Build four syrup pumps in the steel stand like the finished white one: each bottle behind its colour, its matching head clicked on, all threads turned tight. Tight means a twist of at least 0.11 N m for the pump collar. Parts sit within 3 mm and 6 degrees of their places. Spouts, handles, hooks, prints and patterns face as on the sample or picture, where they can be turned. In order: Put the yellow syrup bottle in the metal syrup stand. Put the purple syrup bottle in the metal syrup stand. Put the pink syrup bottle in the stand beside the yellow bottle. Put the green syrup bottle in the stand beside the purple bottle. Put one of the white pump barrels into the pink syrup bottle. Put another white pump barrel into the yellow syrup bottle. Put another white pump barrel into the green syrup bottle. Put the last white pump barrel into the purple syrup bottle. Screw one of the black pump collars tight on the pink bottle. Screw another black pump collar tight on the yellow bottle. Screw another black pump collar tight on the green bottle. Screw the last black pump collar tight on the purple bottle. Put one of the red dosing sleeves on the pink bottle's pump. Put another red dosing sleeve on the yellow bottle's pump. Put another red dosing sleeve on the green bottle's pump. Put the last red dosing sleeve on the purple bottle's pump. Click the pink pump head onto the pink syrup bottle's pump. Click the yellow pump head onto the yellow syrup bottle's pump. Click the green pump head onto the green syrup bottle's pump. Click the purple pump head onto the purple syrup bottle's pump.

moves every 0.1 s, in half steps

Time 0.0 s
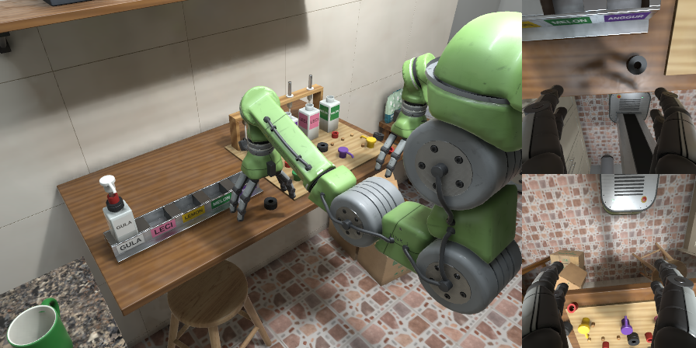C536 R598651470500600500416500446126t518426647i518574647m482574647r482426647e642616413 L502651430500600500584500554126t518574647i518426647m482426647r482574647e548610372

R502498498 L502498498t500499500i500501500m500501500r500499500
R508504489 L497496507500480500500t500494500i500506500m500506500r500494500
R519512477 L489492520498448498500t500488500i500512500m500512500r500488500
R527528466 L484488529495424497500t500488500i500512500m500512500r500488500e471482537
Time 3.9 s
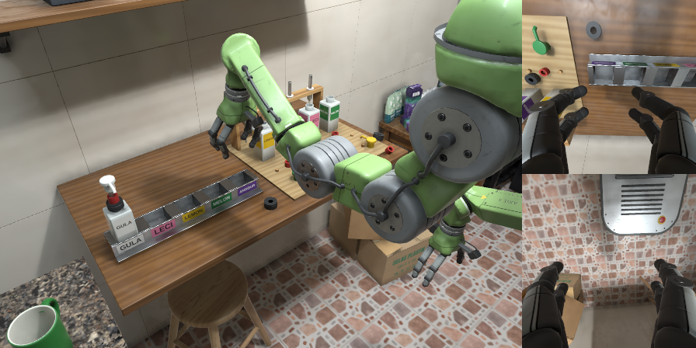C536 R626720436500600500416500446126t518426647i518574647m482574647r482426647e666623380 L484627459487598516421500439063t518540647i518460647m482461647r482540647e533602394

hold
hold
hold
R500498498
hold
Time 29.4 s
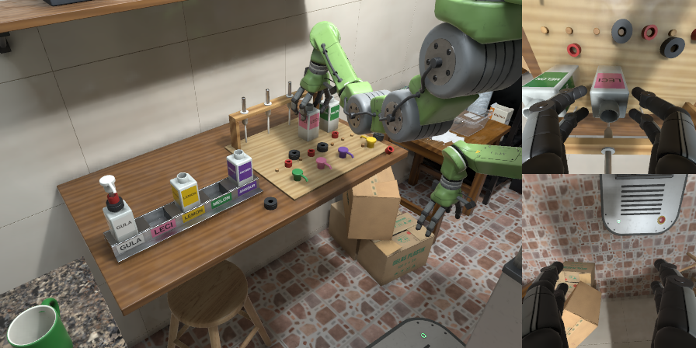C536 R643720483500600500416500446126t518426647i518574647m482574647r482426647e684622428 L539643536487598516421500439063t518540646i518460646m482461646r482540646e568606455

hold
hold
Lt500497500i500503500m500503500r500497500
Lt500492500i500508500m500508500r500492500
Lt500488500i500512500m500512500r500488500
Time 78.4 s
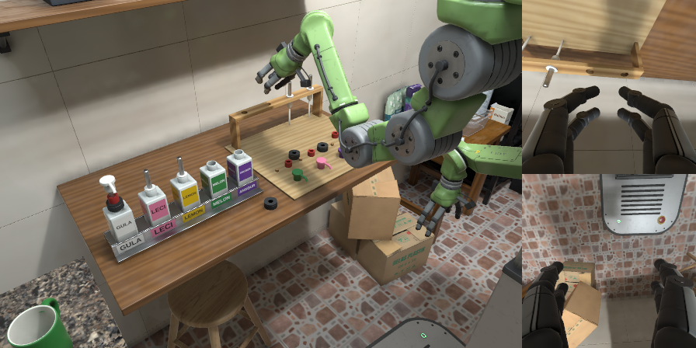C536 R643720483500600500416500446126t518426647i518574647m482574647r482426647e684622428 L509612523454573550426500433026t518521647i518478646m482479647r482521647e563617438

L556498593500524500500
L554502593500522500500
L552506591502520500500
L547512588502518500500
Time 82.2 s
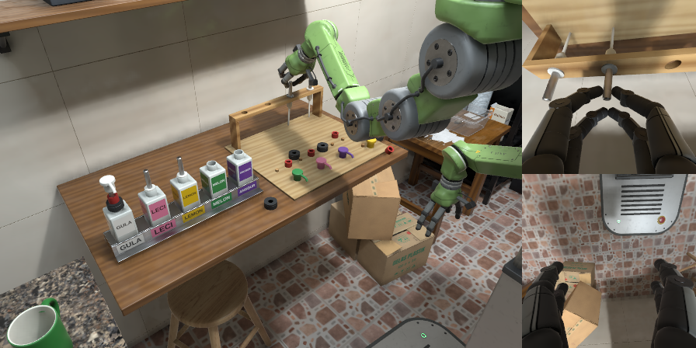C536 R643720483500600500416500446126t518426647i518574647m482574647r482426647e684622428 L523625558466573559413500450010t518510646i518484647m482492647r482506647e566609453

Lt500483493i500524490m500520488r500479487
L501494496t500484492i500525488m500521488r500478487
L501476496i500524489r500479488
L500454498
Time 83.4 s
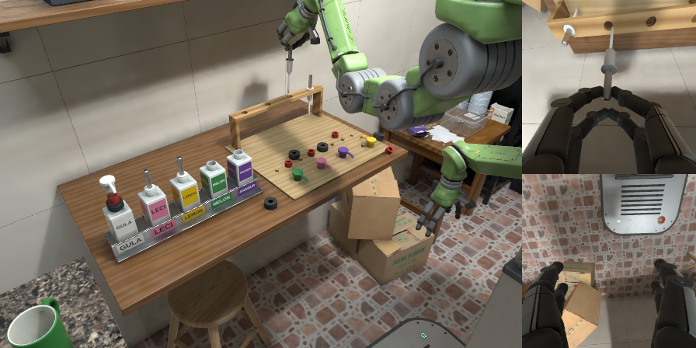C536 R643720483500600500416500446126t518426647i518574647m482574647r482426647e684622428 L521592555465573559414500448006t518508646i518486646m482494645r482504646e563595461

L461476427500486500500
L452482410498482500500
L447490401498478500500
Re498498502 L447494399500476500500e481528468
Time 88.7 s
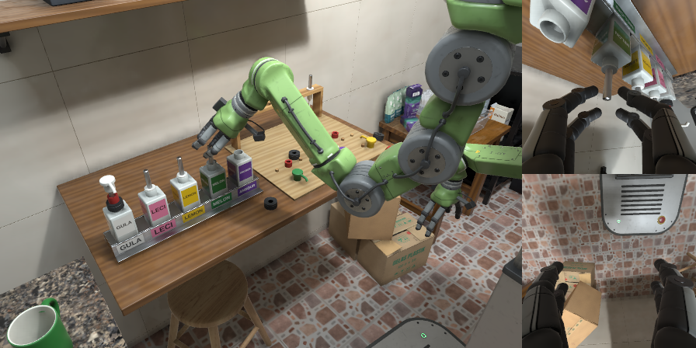C536 R643720483500600500416500446126t518426647i518574647m482574647r482426647e683621428 L466623451433572517481505402027t518520647i518477647m482481646r482519646e558629411

Li500503500m500498501
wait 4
L504498499
hold
hold
hold
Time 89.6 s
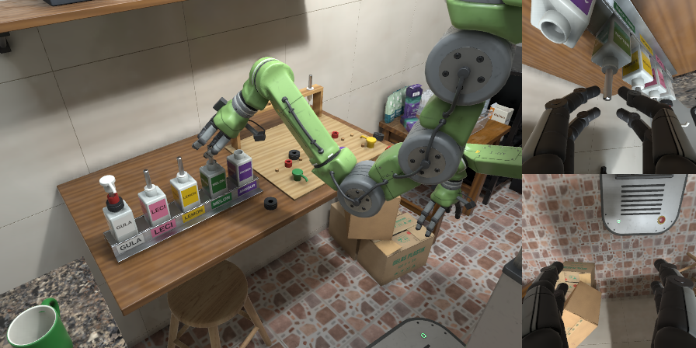C536 R643720483500600500416500446126t518426647i518574647m482574647r482426647e683621428 L466623452433572517481505402024t518520647i518479647m482479647r482520646e558629411

L514486496
L526474496t500502500i500499500m500499500r500502501
L536472509500502500500
L541480528500506500500t500501500
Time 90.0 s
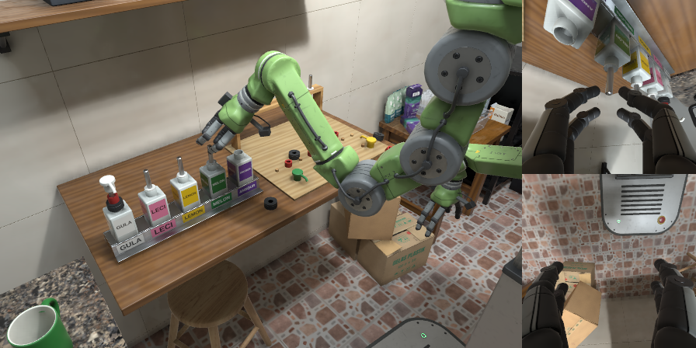C536 R643720483500600500416500446126t518426647i518574647m482574647r482426647e683621428 L471619452433572517480505402026t518521647i518479647m482479647r482521647e559628412

L549486556500510500500r500501500
L558486578500516500500
L564488590500520500500
L564490592498522500500
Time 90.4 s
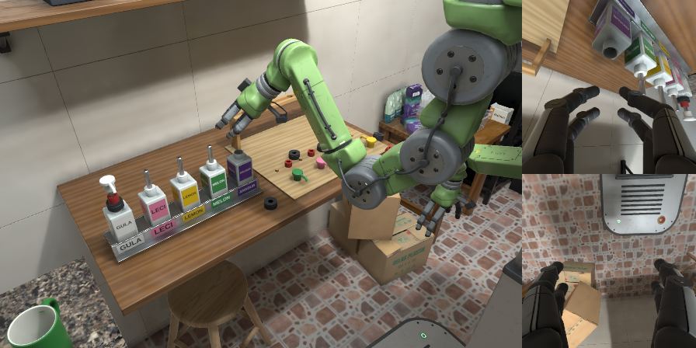C536 R643720483500600500416500446126t518426647i518574647m482574647r482426647e683621428 L482617467435572524470505405027t518521647i518479647m482478647r482522647e562627417

L562492592498522500500
L562492592500524500500
L562492594500526500500
L562492592500528500500
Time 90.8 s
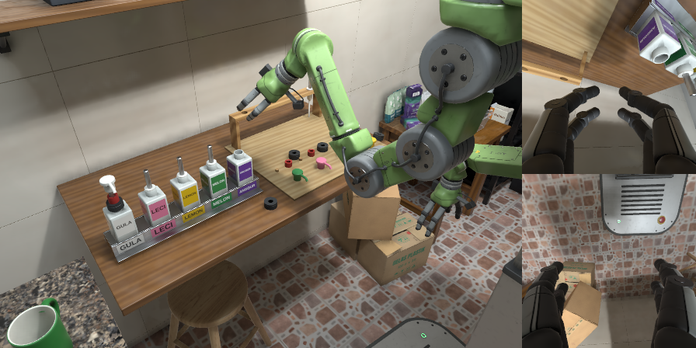C536 R643720483500600500416500446126t518426647i518574647m482574647r482426647e683621428 L493615485439572532457504410027t518521647i518479647m482478647r482522647e564626424

L560494592500528500500
L560494592500530500500
L560492592500530500500
L562492592500530500500
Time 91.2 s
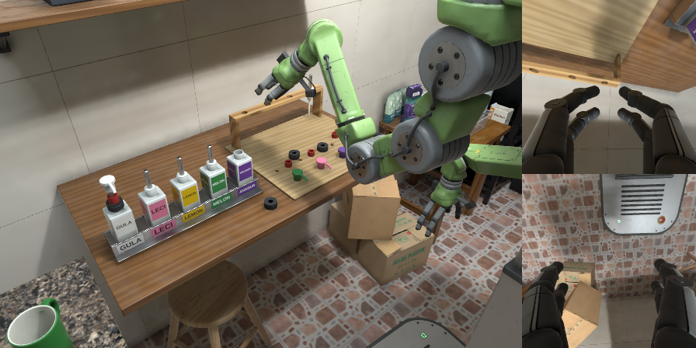C536 R643720483500600500416500446126t518426647i518574647m482574647r482426647e683621428 L508614508448573545437502422027t518521647i518479647m482478647r482522647e566623432

L562492592500528500500
L560492592500528500500
L560492592500528500500
L560492592500528502500
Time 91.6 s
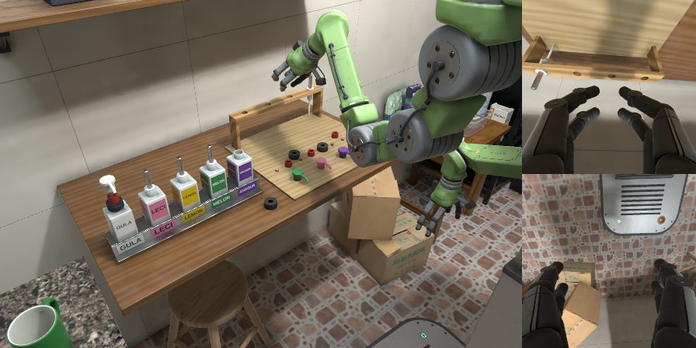C536 R643720483500600500416500446126t518426647i518574647m482574647r482426647e683621428 L519613526456573552424501435027t518521647i518479647m482478647r482522647e568618442

L558494593500526502500
L558496593500524500500
L556498593500522500500
L556500595502522502500
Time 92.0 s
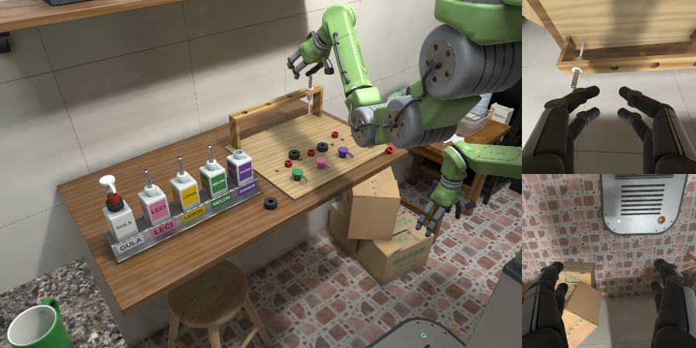C536 R643720483500600500416500446126t518426647i518574647m482574647r482426647e683621428 L533612550467574559413500451027t518521647i518479647m482478647r482522647e570611452

L552508591502518500500
L542514581502516500500
L525520559
L511522537502504500500
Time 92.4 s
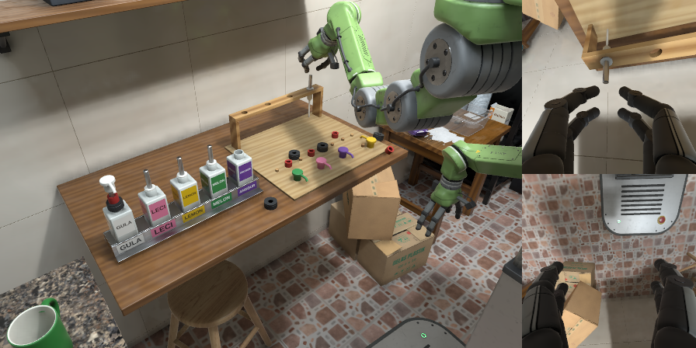C536 R643720483500600500416500446126t518426647i518574647m482574647r482426647e683621428 L543615567473573562408500461027t518521647i518479647m482478647r482522647e573604460

L502514516
hold
hold
hold
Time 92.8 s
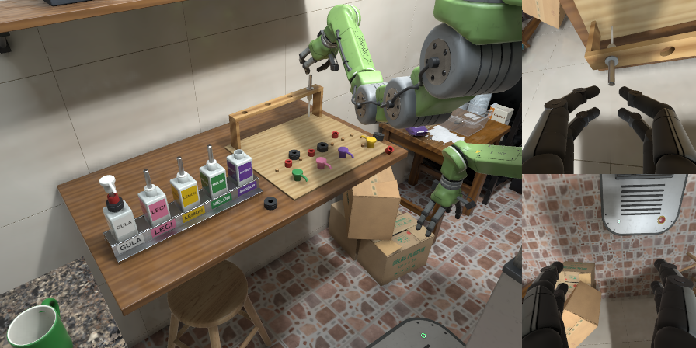C536 R643720483500600500416500446126t518426647i518574647m482574647r482426647e684621428 L543617570474573563408500461027t518521647i518479647m482478647r482522647e573603461

hold
hold
L497500496
L495500497
hold
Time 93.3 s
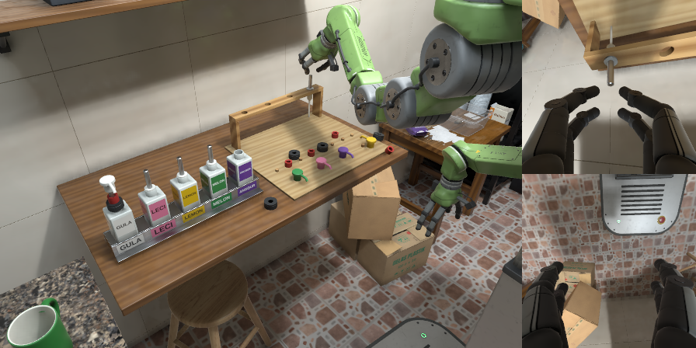C536 R643720483500600500416500446126t518426647i518574647m482574647r482426647e683621428 L543617570474573563408500461027t518521647i518479647m482478647r482522647e573603461

hold
L499498496
hold
L500508498
L499524504500502502500
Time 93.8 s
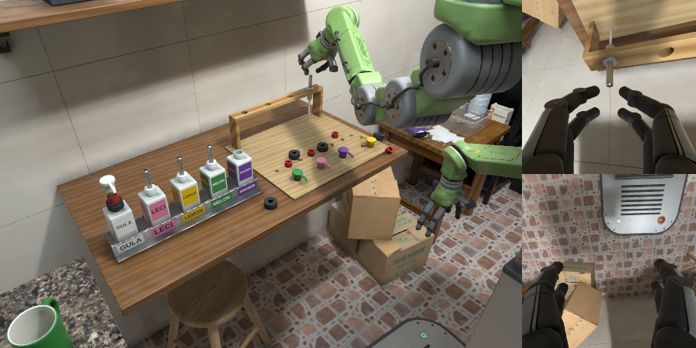C536 R643720483500600500416500446126t518426647i518574647m482574647r482426647e683621428 L543619570473573563408500461027t518521647i518479647m482478647r482522647e573603461

L495532507
L495528509500500500500
L497520507
L498508502
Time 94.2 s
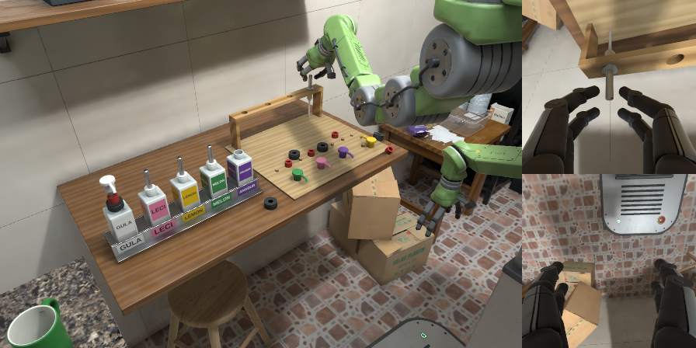C536 R643720483500600500416500446126t518426647i518574647m482574647r482426647e683621428 L542625572473573563408499461027t518521647i518479647m482478647r482522647e573604461

hold
hold
Lt500495500i500506500m500506500r500494500
hold
Lt500495500m500506500
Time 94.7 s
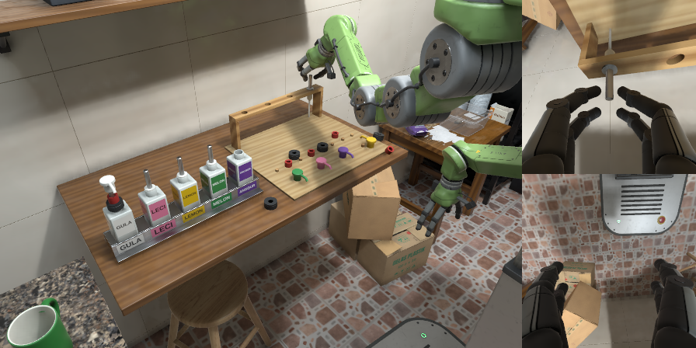C536 R643720483500600500416500446126t518426647i518574647m482574647r482426647e683621428 L542624572473573563408500461022t518519647i518481647m482480647r482520647e572604461

Lt500495500i500506500m500506500r500494500
Lt500495500i500506500m500506500r500494500
Lt500495500i500506500m500506500r500494500
Lt500495500i500506500m500507500r500494500
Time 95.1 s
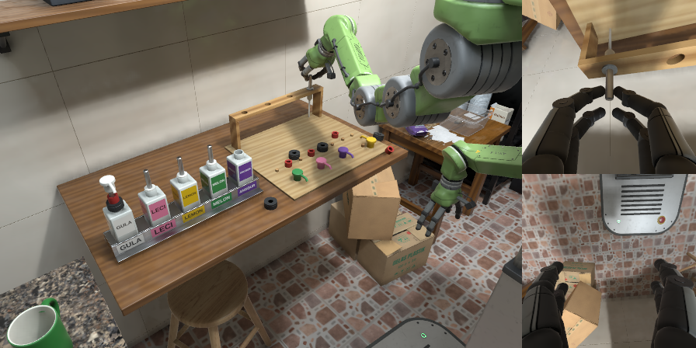C536 R643720483500600500416500446126t518426647i518574647m482574647r482426647e683621428 L542624572473573563408500462010t518513647i518487647m482488647r482512647e572604461

Lt500500499i500501499m500506499r500494499
Lt500500499m500506499r500494499
Lt500494498i500509497m500506498r500495498
Lt500487495i500517493m500513493r500488493
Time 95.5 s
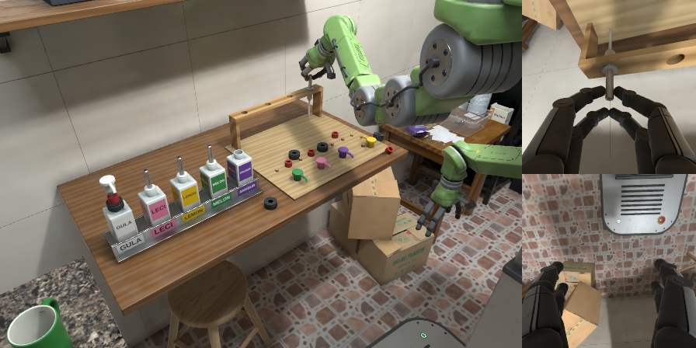C536 R643720483500600500416500446126t518426647i518574647m482574647r482426647e683621428 L542625572473573563408500462009t518513647i518488647m482494647r482507647e572604461

Lt500482493i500524489m500520489r500480489
L501486496t500482491i500526487m500521487r500479488
L501468496t500483492m500520488
L500444498r500480489
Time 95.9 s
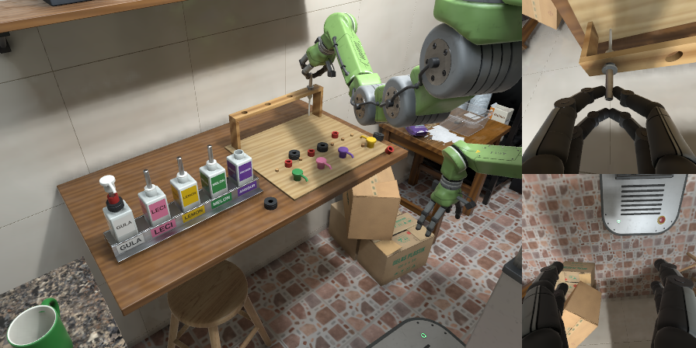C536 R643720483500600500416500446126t518426647i518574647m482574647r482426647e683621428 L542623572474573563408500461006t518511647i518489647m482495645r482506645e572603461

L500424498
L500412498
L502408498
L499416496
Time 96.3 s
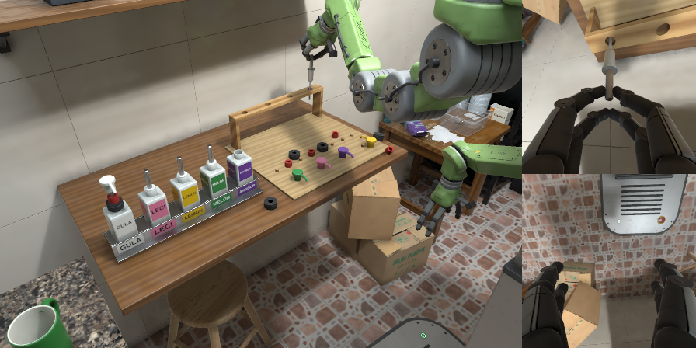C536 R643720483500600500416500446126t518426647i518574647m482574647r482426647e683621428 L542605572473573563408500462006t518511647i518489647m482496645r482506645e572595466

L499426494
L494440485500498500500
L483454468500494500500
L472466447500490500500
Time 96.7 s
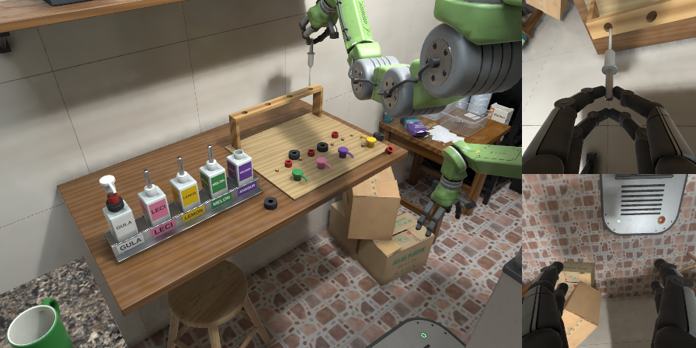C536 R643720483500600500416500446126t518426647i518574647m482574647r482426647e683621428 L540592569472573563408500460006t518511647i518489647m482496645r482506645e571590468

L463476429500486500500
L455482416500484500500
L450488406500482500500
L448494405498478500500
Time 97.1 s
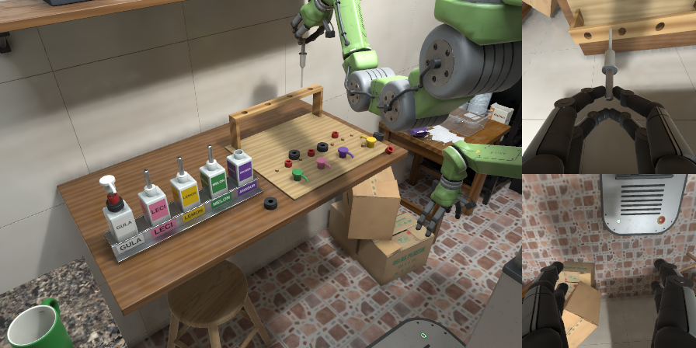C536 R643720483500600500416500446126t518426647i518574647m482574647r482426647e683621428 L532588553466573560413500450006t518511647i518489647m482496645r482506645e568596462

L447500403498476500500
L448502405498476500500
L448502405498474500500
L448502405498472500500
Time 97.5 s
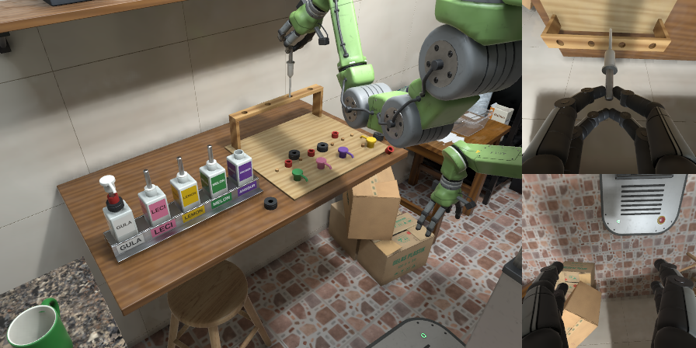C536 R643720483500600500416500446126t518426647i518574647m482574647r482426647e683621428 L522588535457573554422500438006t518511647i518489647m482496645r482506645e564602454

L448504405500472500500
L448504405500474500500
Re500498500 L447504403498474500500e481518468
L447504403498472498500
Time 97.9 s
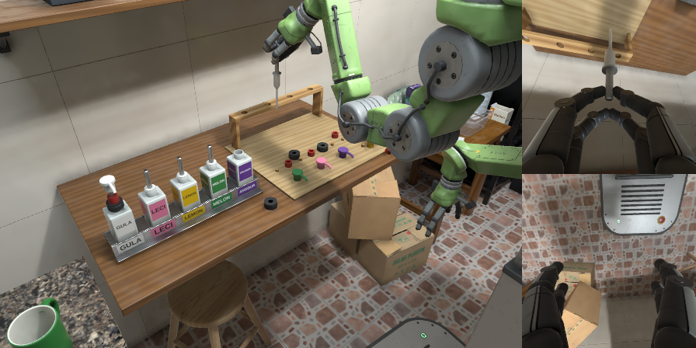C536 R643720483500600500416500446126t518426647i518574647m482574647r482426647e683621428 L509588513447572544436500423006t518511647i518489647m482496645r482506645e561606446

L448504405498474500500
L448502405498474500500
L448502405498476500500
L449502402500478500500
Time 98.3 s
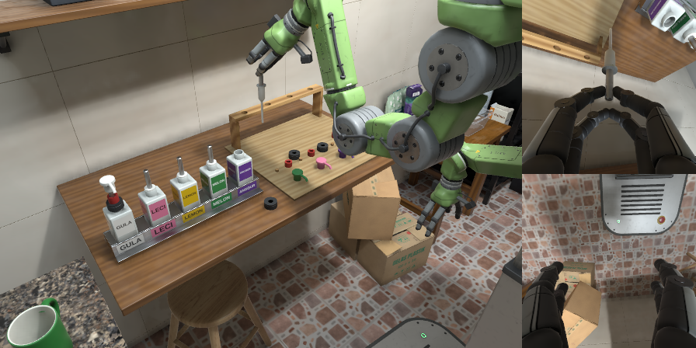C536 R643720483500600500416500446126t518426647i518574647m482574647r482426647e683621428 L498589493440573534451500413006t518511647i518489647m482496645r482506645e558609438

L450504404500478500500
L450506406498480500500
L453508412498484500500e487504455
Re502506498 L461508425498488500500e498500472
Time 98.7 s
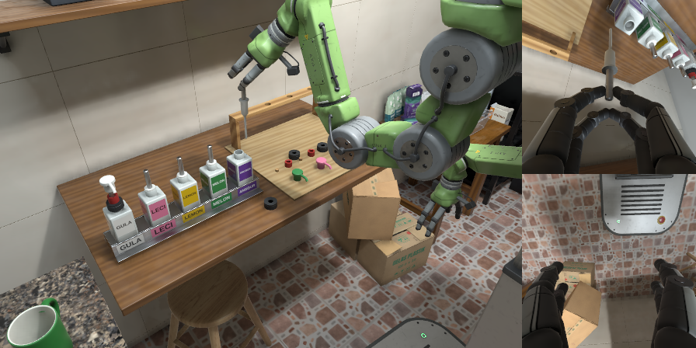C536 R643720483500600500416500446126t518426647i518574647m482574647r482426647e683621428 L487591473436573525463500407006t518511647i518489647m482496645r482506645e554611428

L472508447e494506471
Re502504498 L485508470500498500500e493510483
L496502486
hold
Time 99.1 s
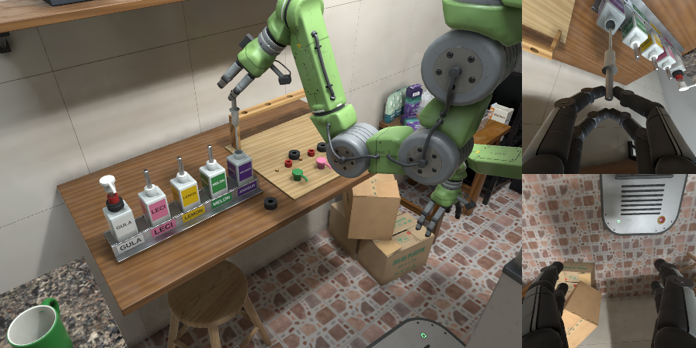C536 R643720483500600500416500446126t518426647i518574647m482574647r482426647e683622428 L483592465436573523466500406006t518511647i518489647m482496645r482506645e553612424

hold
hold
hold
L504498499
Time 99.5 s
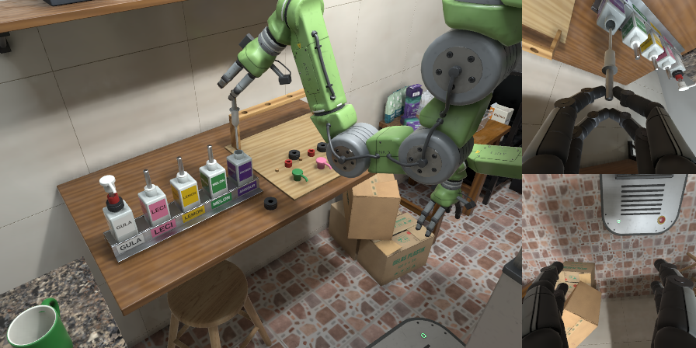C536 R643720483500600500416500446126t518426647i518574647m482574647r482426647e683622428 L483592465436573523466500406006t518511647i518489647m482496645r482506645e553612424

hold
L504498499
hold
hold
L504502497
